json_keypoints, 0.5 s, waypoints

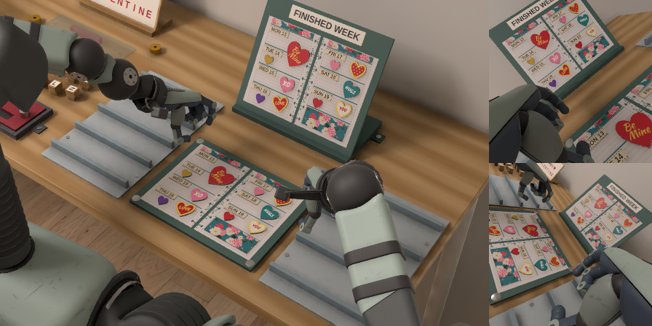R 403 -251 126, -12 29 -95, 93 38 0, 29, tips 12 11 91, 13 68 92, 5 37 62, -8 34 55. L 543 19 62, -1 -36 -93, -96 26 -9, 27, tips 13 -12 92, 13 -67 92, 6 -37 62, -8 -34 55. Base. Camera -338 -545 1011, 63 34 -70, 47 -88 0
{"right": {"points": [416.5, -285.2, 240.0, 379.8, -259.8, 126.0, 425.3, -241.2, 126.1], "thumb": [12.4, 10.7, 90.5], "index": [13.0, 68.2, 91.7], "middle": [4.8, 36.6, 62.4], "ring": [-8.1, 33.6, 55.3]}, "left": {"points": [544.0, 61.9, 173.5, 520.3, 24.9, 59.4, 565.6, 12.7, 63.6], "thumb": [12.8, -12.0, 91.6], "index": [13.3, -66.6, 91.9], "middle": [5.5, -36.9, 62.1], "ring": [-8.1, -33.7, 55.2]}, "base": [0.0, 0.0, 0.000]}

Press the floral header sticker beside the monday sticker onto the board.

{"right": {"points": [416.6, -285.2, 240.0, 379.9, -259.8, 125.9, 425.4, -241.2, 126.0], "thumb": [12.4, 10.4, 90.3], "index": [13.1, 68.3, 91.6], "middle": [5.3, 36.7, 61.8], "ring": [-8.1, 33.6, 54.8]}, "left": {"points": [499.0, 127.3, 226.0, 461.1, 105.6, 111.6, 503.0, 80.5, 112.9], "thumb": [12.8, -11.0, 90.6], "index": [13.2, -68.0, 91.9], "middle": [5.5, -36.9, 62.2], "ring": [-8.1, -33.6, 55.3]}, "base": [0.2, 0.2, 0.000]}
